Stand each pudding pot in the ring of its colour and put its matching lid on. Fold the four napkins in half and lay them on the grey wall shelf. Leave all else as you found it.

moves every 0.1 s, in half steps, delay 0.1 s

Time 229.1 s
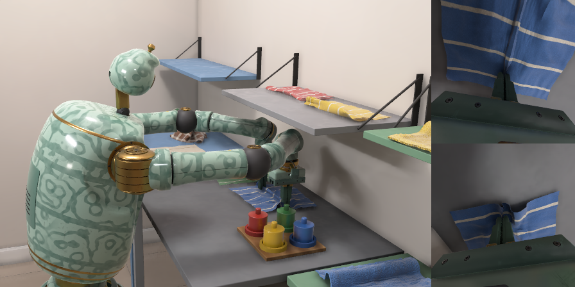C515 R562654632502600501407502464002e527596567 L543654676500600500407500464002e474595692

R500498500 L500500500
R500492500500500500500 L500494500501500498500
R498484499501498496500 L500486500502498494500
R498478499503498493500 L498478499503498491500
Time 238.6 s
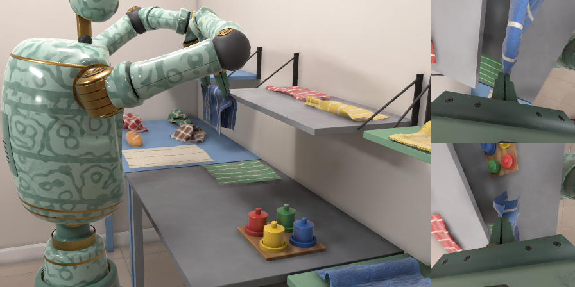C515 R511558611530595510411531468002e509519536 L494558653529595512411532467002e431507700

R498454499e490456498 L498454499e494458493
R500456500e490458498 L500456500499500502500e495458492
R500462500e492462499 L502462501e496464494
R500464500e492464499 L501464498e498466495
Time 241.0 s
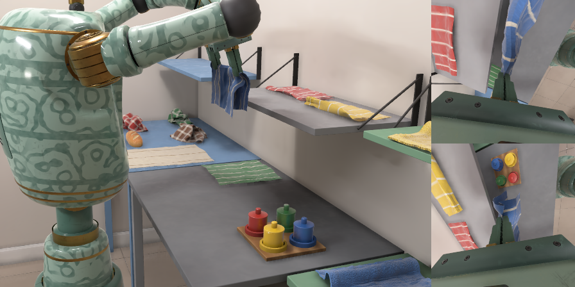C515 R519541591529595509411531467002e513500517 L503541632529595512411531467002e436489679

B498447500
B498446500
B498448501
B498452501
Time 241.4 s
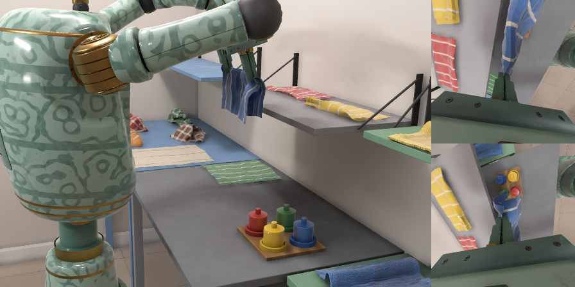C515 R528541569529595510411531467002e521500496 L511541611529595512411531467002e445489658

B499457500
B499463500
B499471500
B499479500
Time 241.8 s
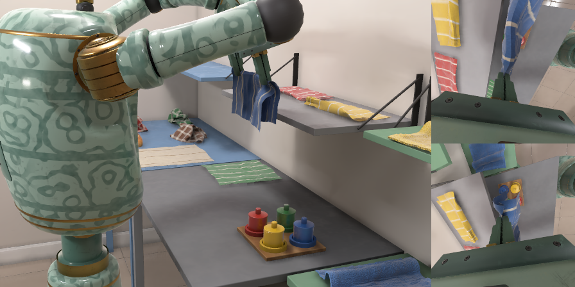C515 R535541552529595510411531467002e528500478 L518541594528595512411531467002e452489640

B500488500
hold
hold
hold
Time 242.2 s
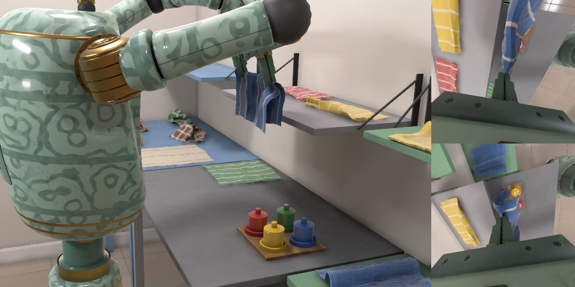C515 R536541548529595510411531467002e531500473 L519541590528595512411531467002e454489635

hold
hold
hold
hold
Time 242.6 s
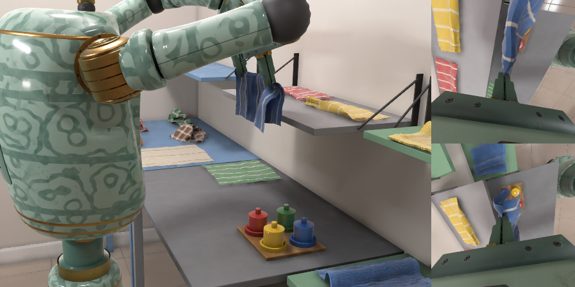C515 R536541549529595510411531467002e530500473 L519541590529595512411531467002e454489635

hold
hold
hold
hold
hold
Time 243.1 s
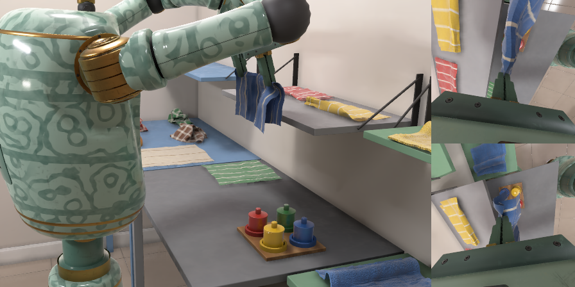C515 R536541549529595510411531467002e530500473 L519541590529595512411531467002e454489635

R502494501503500499500 L500494500499500497500
R504488501504500495500 L504488501500502494500
R507480503506500489500 L507480503502502490500
R511472504506500485500 L511472506505500487500
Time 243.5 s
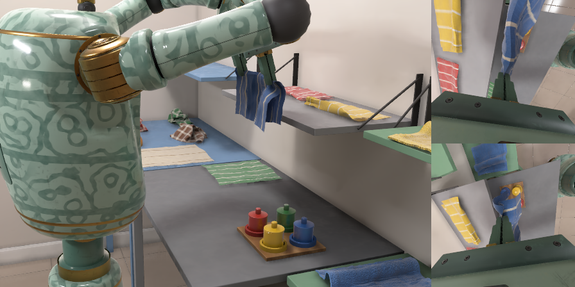C515 R537540549530595511411532467002e530500472 L520540591531595511411533467002e453489635

R517462506507500481500 L514462508507500481500
R522458508508500478500 L520456510508500478500
R530456511510500474500 L530456511510500474500
R536462512510500474500 L538460512511500472500
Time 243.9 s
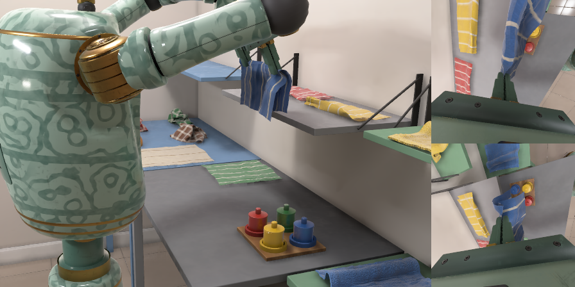C515 R540533550543589516416546469002e529496471 L523533592542589516416545469002e451486636

R546470513510500474500 L544470514510500474500
R552478515509500476500 L550478515507500475500
R556488517508502478500 L556488517507500477500
R561496519508502478500 L562494517508500478500
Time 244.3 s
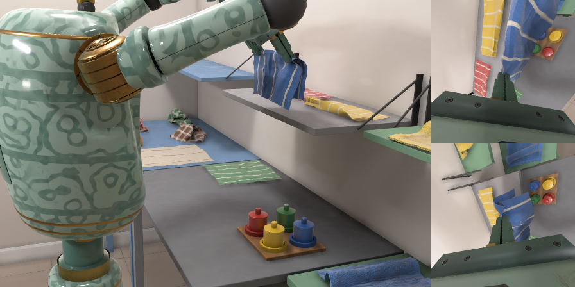C515 R550526553558578522427562473002e528494471 L532526595558578522426562473002e452487635

R563500520508500479500 L564500518508500478500
R563500520510500480500 L564502518508500479500
R563500520510500480500 L564502518506500479500
R564502518508500479500 L564500518507500477500
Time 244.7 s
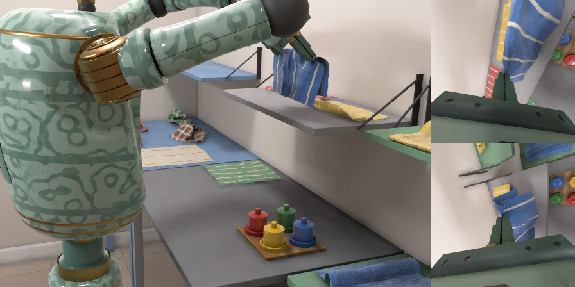C515 R563526557570567525437574477002e530498472 L546526599569567526437574477002e457492635

R564502518508500478500 L564500518508500478500
R563500520508500478500 L563502515508500479500
R559502518507500481500 L559502514507500481500
R554502516506500483500 L553500513507502481500
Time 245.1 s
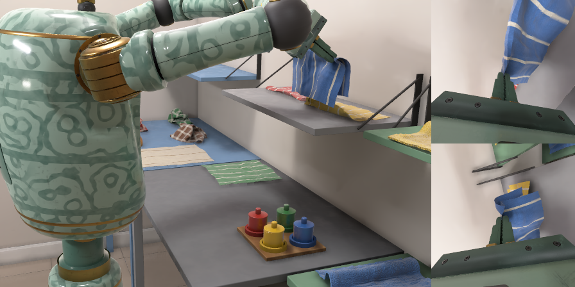C515 R577526561579554529449584481002e532503474 L560526603578555529449584481002e462499633

R543500512508500486500e504518506 L543500512504502484500
R533500510507500488500e501506503 L533502510502500488500
R521498506504500491500e500502504 L523500507504500491500
R513498505502500494500e499496504 L514500503502500494500
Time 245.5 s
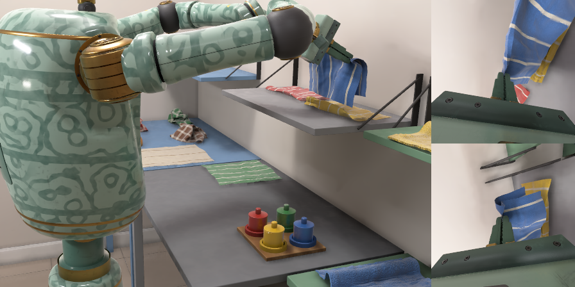C515 R587526564584545531458589485002e532507475 L570526606584545531458589484002e466503631

R506500502 L506500500
L502496501501500498500
L498496499
hold
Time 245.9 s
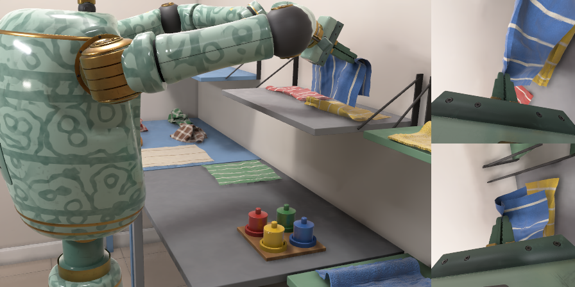C515 R589526565585542531460591486002e532507476 L572526607585542531460591485002e467504630

hold
hold
hold
hold
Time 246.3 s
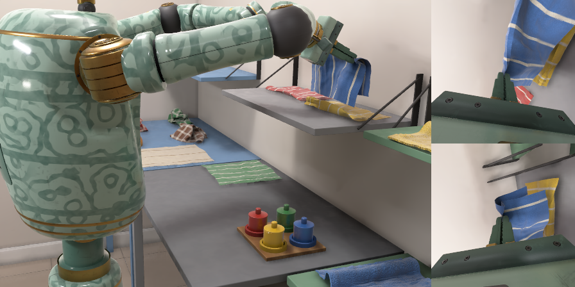C515 R589526565585542531460591486002e532507476 L572526607585542531460591486002e466504630

hold
hold
hold
hold
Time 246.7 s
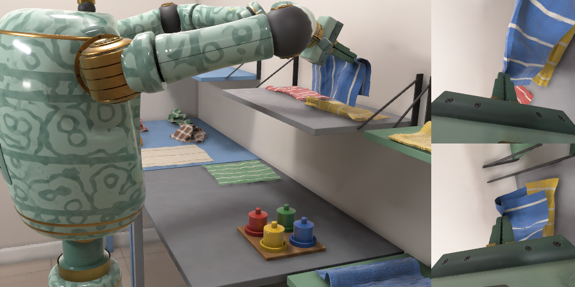C515 R589526565585542531460591486002e532507476 L572526607585542531460591486002e466504630

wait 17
R496502499 L496502499
R494504498 L494504498
R493508497497500501500 L493510497499500502500
R491514496 L489514496499500504500
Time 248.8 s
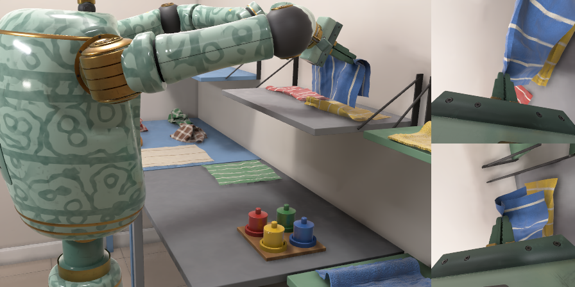C515 R589527564585542531460591486002e532507476 L571527606585542531460591486002e466505630

R487518495499500504500 L486518497499500504500
R485520494 L484520496499500504500
R483520494499500504500 L485522494499500504500
R483520494499500504500e500498494 L485520494499500504500e497498503
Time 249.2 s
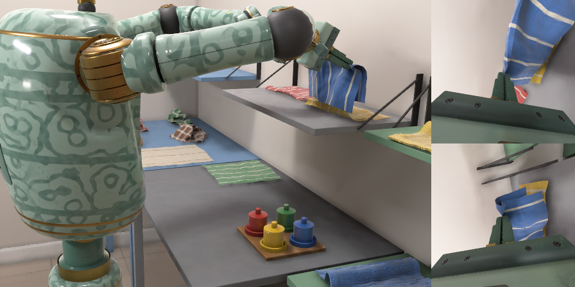C515 R586531564584545531458590485002e532508475 L569531606584545531458589485002e466506632

R483520494e498492493 L485518494
R483518494499500502500e498492493 L483518494499500502500
R481516493e499494497 L481518493499500502500
R479516494499500504500e498490495 L479516492499500502500
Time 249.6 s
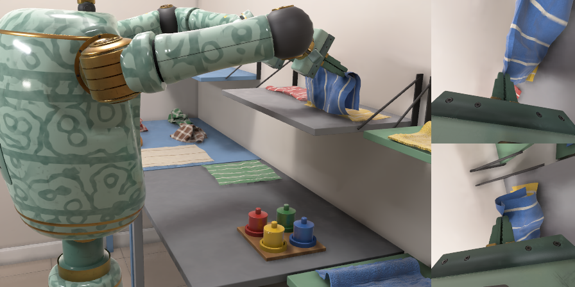C515 R583535562583546530456589484002e532507474 L566535605583547530456588484002e465506633

R476518491e498490495 L475516493499500504500
R472516489499502504500 L473516492499500504500
R470516489499502504500 L472518489499502504500
R470518489499500504500 L472520489499502504500
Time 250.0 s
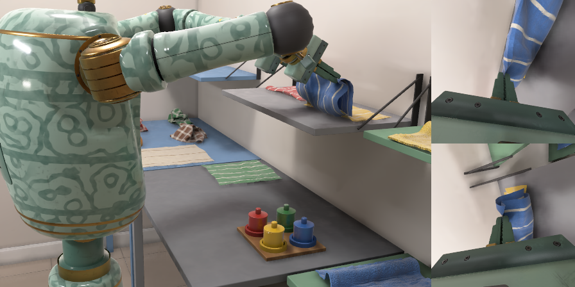C515 R578539561582549530454587483002e532505472 L561539603582549530454587483002e463506634

R472520489498500506500 L472520489498500506500
R472522489497500507500 L474522490497500507500
R474524490495500507500 L476522491497500507500
R474526490496502505500 L476524491498500506500
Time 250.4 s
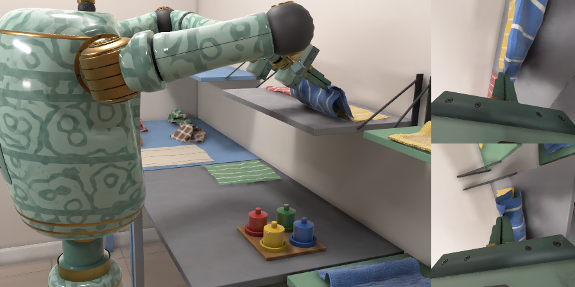C515 R572543558580552529451585482002e532506471 L555544601580552528451585482002e462507636

R474526490497502507500e499498502 L476526491497500507500
R476524491497500507500e500496496 L476526491497500507500
R478524492497500507500 L476526491499500508500
R478526492496500509500 L478526492498500510500
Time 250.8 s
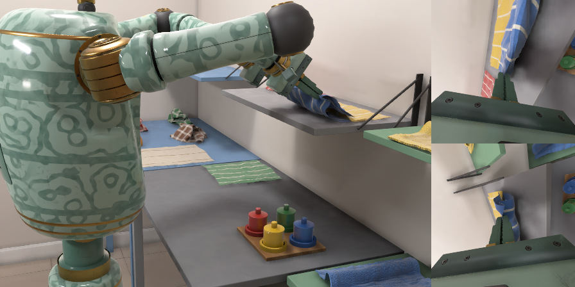C515 R567549557578557527447582481002e532506471 L550549599578557527446582480002e461508637

R478528492496500509500 L479528492496500509500
R479526492497500507500 L481526493497502507500
R481526493497500507500 L481526493497502507500
R483524494497500507500 L483524494497500507500
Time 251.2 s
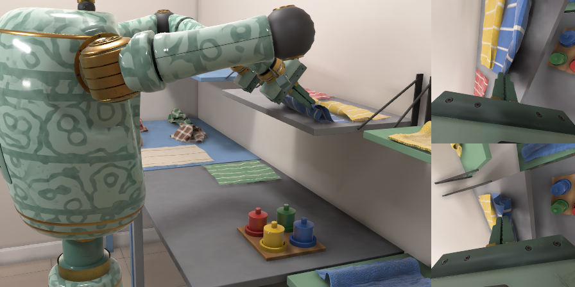C515 R562555555574562526442578479002e532507471 L546555597574562526441578480002e461510638

R487520495498500506500 L485520494497500507500
R489518494498500506500 L489518496498500506500
R493512497 L493512497499500504500
R494506498 L494508498
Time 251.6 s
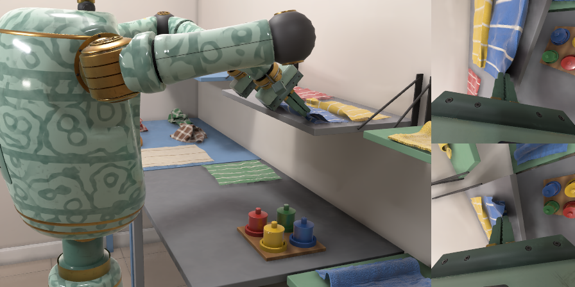C515 R559560554571566525438575478002e533509470 L543560596571566524437575478002e461511638

R496502499499500502500
hold
R500500500
hold
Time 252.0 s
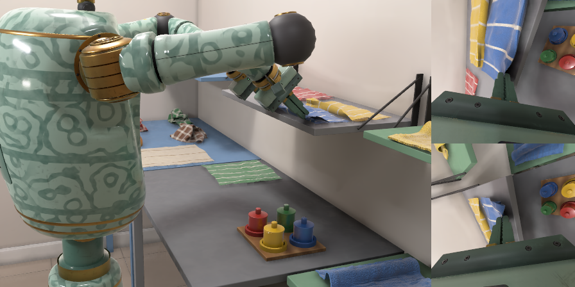C515 R559561554570567524437574477002e533510470 L542561596570567524437574478002e461511638

hold
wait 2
R498498499503502499510 L498498499500500500510
R498498499503502499507 L498498499500500500507
R496498499500500500504 L498498499500500500507
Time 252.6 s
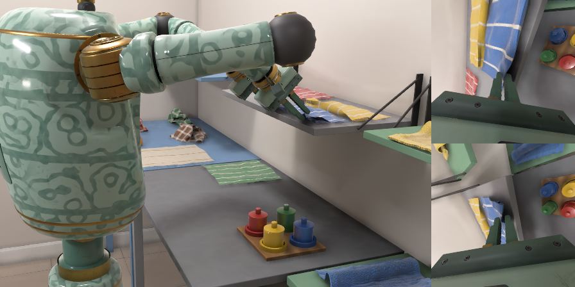C515 R559561554571566524437575479010e533510471 L542561596570567524437574478010e461511638

R496496499 L496498499
R496496499500500500506 L496496499500500500510
R494496498 L494496498
R493494497500500500503 L493494497500500500503
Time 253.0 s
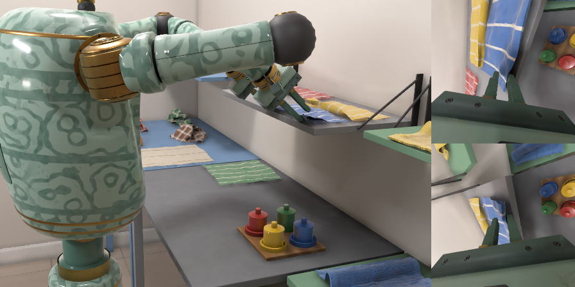C515 R558560553570567524437575478020e533510470 L542560596570567524437574478020e461511638

R489492496 L487492495
R483492494 L483490494
R479488492 L479488494
R478486492500500500503 L477488493502500501503
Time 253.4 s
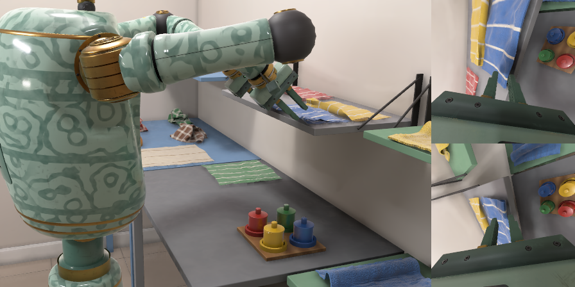C515 R555559552570567524437575478023e533509470 L539559595570567524437574478023e460510639

R478486492 L478486492
R476488491499500502500 L478486492499500504500
R474484490497500507500 L476484491496500509500
R474480490494500515506 L474482490494498515506
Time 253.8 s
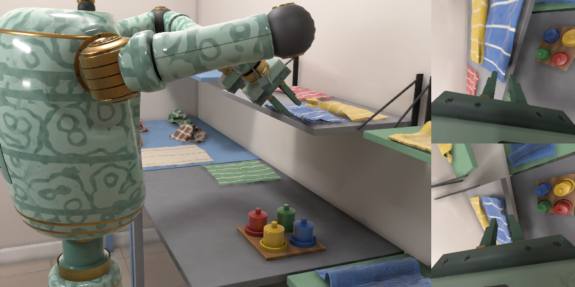C515 R551556550570568524436574478026e532506469 L534556593569568524435573478026e459507639

R472478489492500522500e494478493 L472478489492498521500
R473476488489498528503e493476491 L472476489492500527503
R470474489489498530500 L470474489491500531500
R470474489488498532504 L470474489488498532504
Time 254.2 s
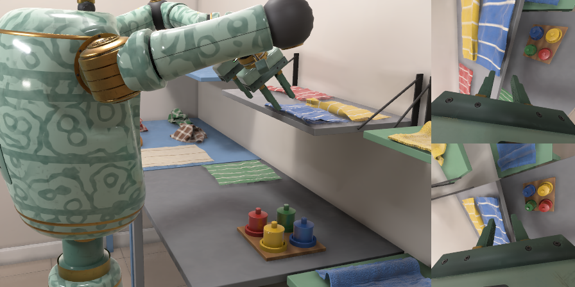C515 R545551548557580520424560474035e531502468 L528552591556580520424560474035e457501638

R470474489488498532500 L470476489487498534500
R470476489488498532500 L470474489490500533500
R471478491489498528500 L472476489491500529500
R476478491491500524503 L476480491491500524503
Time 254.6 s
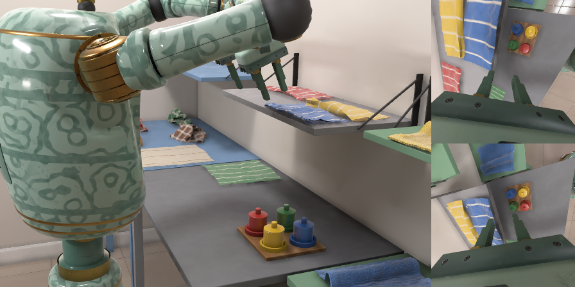C515 R538546546536592513413538469039e530499467 L522546588536592513413538469039e456495636

R483484494493500519500 L483486494493498519500
R491492496496500511500 L489492496496498511500
R496496499 L494496498498500506500
R498498499499500502500
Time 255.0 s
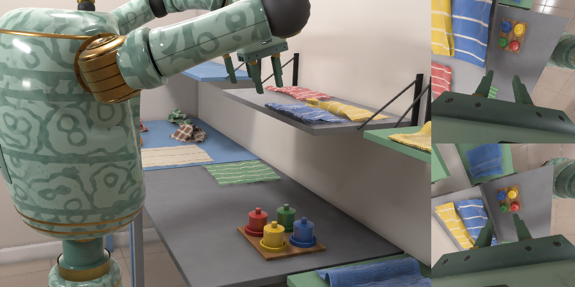C515 R535544545525596509409527467042e529497468 L519544587525596509410526467042e457492634

hold
hold
B500501500
B500505500
B501511500
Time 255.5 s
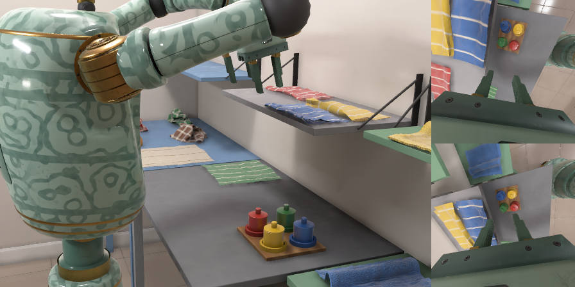C515 R535544545524597509409526467042e529497469 L519543587524597509409526467042e457492634

B501518500
B501524500
B501529499
B502533499
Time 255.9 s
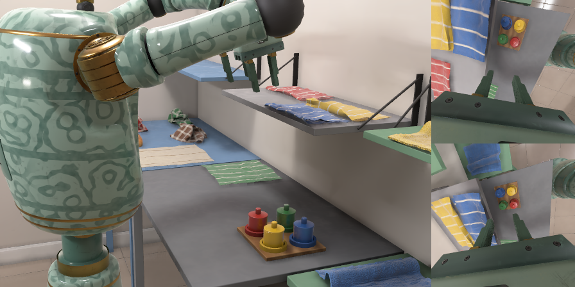C515 R533544551524597509409526467042e527497475 L516543594524597509409526467042e454492641

B502538499
B502543499
B502548499
B502551500
